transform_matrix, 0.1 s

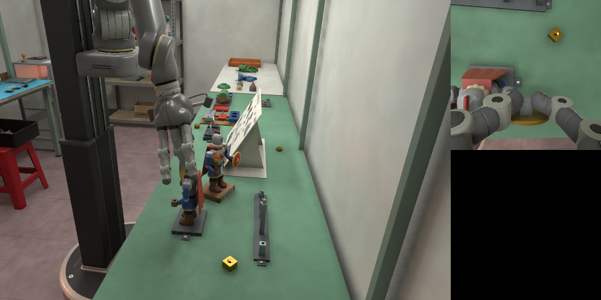R 446 -442 1052, 28 -7 -96, 4 -100 9, 6, tips 0 -15 175, 30 95 176, 0 15 178, -30 108 170. Camera 639 -1185 1425, -12 91 -41, 99 14 3
matrix: 0.960 0.043 0.277 0.446 0.065 -0.995 -0.071 -0.442 0.273 0.086 -0.958 1.052; gripper: 0.006; thumb: 0.000 -0.015 0.175; index: 0.030 0.095 0.176; middle: 0.000 0.015 0.178; ring: -0.030 0.108 0.170

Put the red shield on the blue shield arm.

matrix: 0.965 0.042 0.260 0.411 0.060 -0.996 -0.061 -0.435 0.256 0.074 -0.964 1.040; gripper: 0.000; thumb: 0.000 0.019 0.155; middle: 0.000 -0.035 0.142
